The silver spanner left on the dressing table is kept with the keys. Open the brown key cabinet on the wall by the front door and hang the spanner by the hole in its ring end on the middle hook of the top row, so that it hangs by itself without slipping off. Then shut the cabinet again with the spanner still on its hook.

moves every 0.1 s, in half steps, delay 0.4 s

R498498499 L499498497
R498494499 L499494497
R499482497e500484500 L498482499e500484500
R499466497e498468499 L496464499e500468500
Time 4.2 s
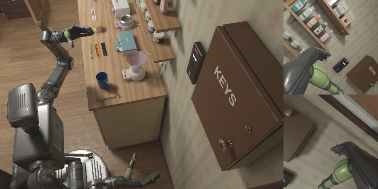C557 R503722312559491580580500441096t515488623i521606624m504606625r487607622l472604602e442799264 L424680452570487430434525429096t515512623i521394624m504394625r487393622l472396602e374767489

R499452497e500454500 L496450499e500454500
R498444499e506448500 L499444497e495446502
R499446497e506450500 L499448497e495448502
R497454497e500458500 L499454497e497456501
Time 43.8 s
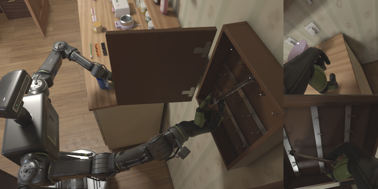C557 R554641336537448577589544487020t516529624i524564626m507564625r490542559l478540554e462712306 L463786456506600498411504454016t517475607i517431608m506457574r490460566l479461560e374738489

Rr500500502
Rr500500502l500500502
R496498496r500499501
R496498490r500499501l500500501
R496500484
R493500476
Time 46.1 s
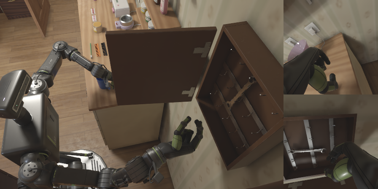C557 R538653323537448577589544487020t516529624i524565625m507564625r490540566l479539560e466736298 L463786456506600498411504454016t517475607i517431608m506457574r490460566l479461560e374738489

R466546513484530492500
R462550517484532490500
R460550519482532490500
R460550519482530492500
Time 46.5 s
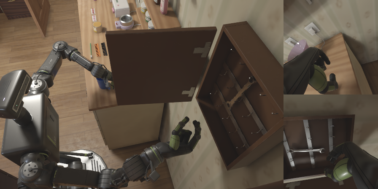C557 R536655324540450576589543481020t516529624i524565625m507564625r490540566l479539560e465739297 L463786456506600498411504454016t517475607i517431608m506457574r490460566l479461560e374738489

R460550517482530492500
R462550517482532492500
R462550519482532492500
R462550521482532492500e482546506
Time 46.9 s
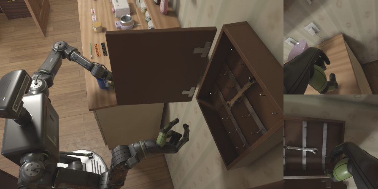C557 R529666328555456571584533456020t516529624i524565625m507564625r490540566l479539560e463753298 L463786456506600498411504454016t517475607i517431608m506457574r490460566l479461560e374738489

R465548523482532490500
R467544523482532490500
R467542527482532492500
R469538531482532492500
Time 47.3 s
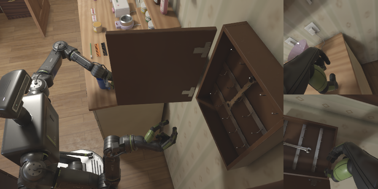C557 R522678332568462562572522434020t516529624i524565625m507564625r490540566l479539560e460764300 L463786456506600498411504454016t517475607i517431608m506457574r490460566l479461560e374738489

R471536535482532492500e488520518
R473532539482532490500e498502504
R475528541484532490500e504492506
R477524545484532490500e503494524
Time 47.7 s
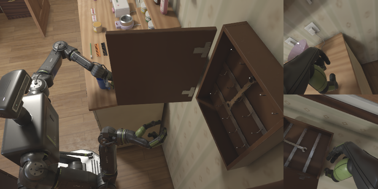C557 R515688337579465550555508417020t516529624i524565625m507564625r490540566l479539560e456772303 L463786456506600498411504454016t517475607i517431608m506457574r490460566l479461560e374738489

R479520550482532492500e501496542
R481516556482532492500e501490550
R483510560482532492500 L498496498
R488504566482532492500
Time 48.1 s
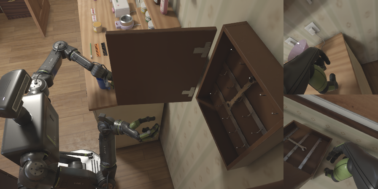C557 R510696345587465534534493406020t516529624i524565625m507564625r490540566l479539560e455774305 L463786456506600498411504454016t517475607i517431608m506457574r490460566l479461560e374738489

R490502572482532492500e502468566
R492500574482530492500e507452558
R492494572482530490500e511434556
R492480568484530490500e509420560
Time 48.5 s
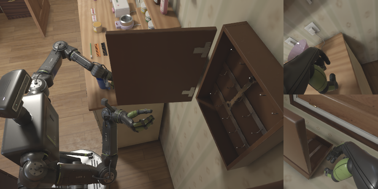C557 R506700357591463517510479403020t516529624i524565625m507564625r490540566l479539560e455772315 L463786456506600498411504454016t517475607i517431608m506457574r490460566l479461560e374738489

R491462564484528492500e505408562
R493436540488520496500e507402544
R496416512494510498500e510400518
R498410494e510404502
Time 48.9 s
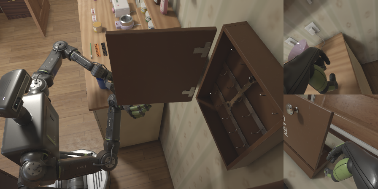C557 R505700373591459501485466407020t516529624i524565625m507564625r490540566l479539560e456762328 L463786456506600498411504454016t517475607i517431608m506457574r490460566l479461560e375738489

R498412482e506418492
R495432466500498502500e509452476
R493458450500494502500
R493480440500492500500e521516444
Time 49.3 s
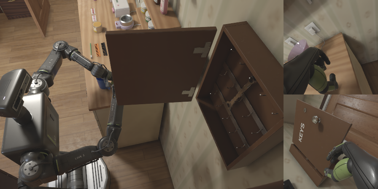C557 R504688383588454490470459414020t515529624i524565625m507564625r490540566l479539560e458742337 L463786456506600498411504454016t517475607i517431608m506457574r490460566l479461560e375738489

R490488434500492500500e519536446
R496498422500490500500e517548436 Le498506500
R502502410500488500500
R508494400502486498500
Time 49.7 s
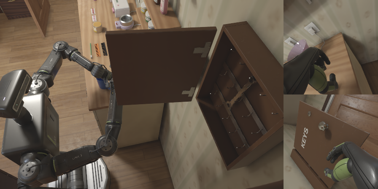C557 R503674375589455493472459413020t516529624i524565625m507564625r490540566l479539560e462731327 L463786456506600498411504454016t517475607i517431608m506457574r490460566l479461560e375738489

R518502398502486500500e504544408
R528498399502484498500e496544412 Le502494502
R536498403500484498500e490536408
R544496407500484500500e486520408
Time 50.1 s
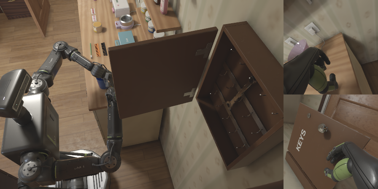C557 R503673361589455499478459412020t516529624i524565625m507564625r490540566l479539560e465738316 L463786456506600498411504454016t517475607i517431608m506457574r490460566l479461560e374739489

R554500413500482500500e482514412
R562500421502482500500e480510422
R568498424502484500500e481504436
R575500434500484500500e483500450
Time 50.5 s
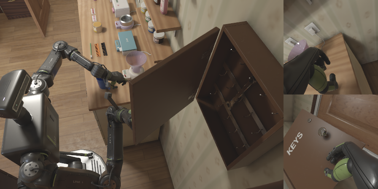C557 R510673338588455511490459409020t515529624i524565625m507564625r490540566l479539560e463747290 L463786456506600498411504454016t517475607i517431608m506457574r490460566l479461560e374738489

R579500444500484500500e487498464
R577500454500486500500e494494480
R569498466500488500500e500490494
R561498477500488500500e502488500
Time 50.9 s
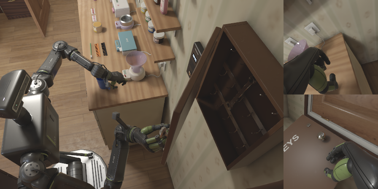C557 R522673324587455521500459409020t515529624i524565625m507564625r490540566l479539560e460748279 L463786456506600498411504454016t517475607i517431608m506457574r490460566l479461560e374738489

R554498485500490500500
R546496489500492500500
R538498495500494500500e509498522
R530498495500496502500e509508528
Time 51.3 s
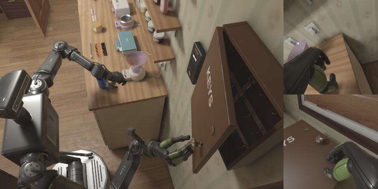C557 R539673315584454530510459409020t516529624i524565625m507564625r490540566l479539560e459747273 L464786456506600498411504454016t517475607i517431608m506457574r490460566l479461560e374738489

R528500497500496502500e509512532
R524498497500496500500e509506528
R518500498500496500500e509504524
R512498496e504504518
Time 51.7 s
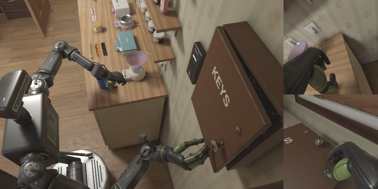C557 R550673313582454535516459410020t516529624i524565625m507564625r490540566l479539560e460745276 L463786456506600498411504454016t517475607i517431608m506457574r490460566l479461560e374738489

R508498498e502502514
Re502500510
hold
Rm500503502
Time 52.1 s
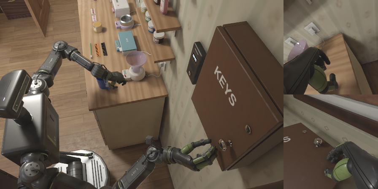C557 R555673313581455538519459411020t515529624i524565625m507564625r490540566l479539560e461747281 L463786456506600498411504454016t517475607i517431608m506457574r490460566l479461560e374738489

hold
R498504500500498500500t499493500i500507500m499511502
R482514500t500488500i500512500m499519502e494530500
R460524499t500489500m499521501e488548492
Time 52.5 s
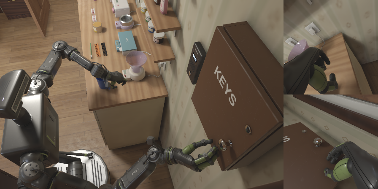C557 R556673312581455538519459411019t515529624i524565625m507562624r490540566l479539560e462747283 L463786456506600498411504454016t517475607i517431608m506457574r490460566l479461560e374738489

R432536500m500508500e475558471
R412542498m501499499e467556455
R414542496m501495499e465550457
R428536498e469538467
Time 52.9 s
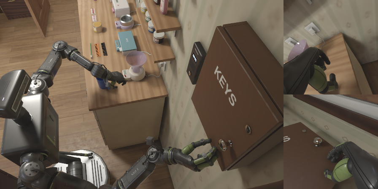C557 R555674313580455539520459411033t515524624i524571625m506572626r490540566l479539560e461750282 L463786456506600498411504454016t517475607i517431608m506457574r490460566l479461560e374738489

R446528499m500498500e477526477
R462520501e484518484
R480510500
hold
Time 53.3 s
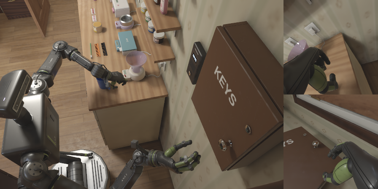C557 R540683313581455539520459411046t515517624i524577625m506579625r490540566l479539560e455762274 L463786456506600498411504454016t517475607i517431608m506457574r490460566l479461560e374738489

hold
hold
hold
hold
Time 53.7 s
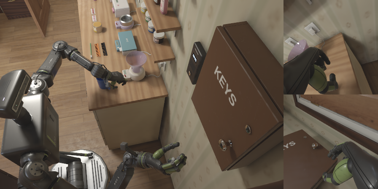C557 R531688313580455539520459411045t515517624i524577625m507577625r490540566l479539560e451766270 L463786456506600498411504454016t517475607i517431608m506457574r490460566l479461560e374738489

hold
hold
hold
hold
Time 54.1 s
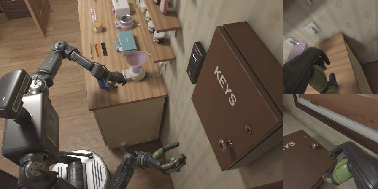C557 R531688313580455539520459411045t515517624i524577625m507577625r490540566l479539560e451766270 L463786456506600498411504454016t517475607i517431608m506457574r490460566l479461560e374738489

hold
hold
hold
hold
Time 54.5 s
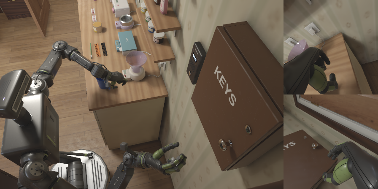C557 R531688313580455539520459411045t515517624i524577625m507577625r490540566l479539560e451766270 L463786456506600498411504454016t517475607i517431608m506457574r490460566l479461560e374738489

done
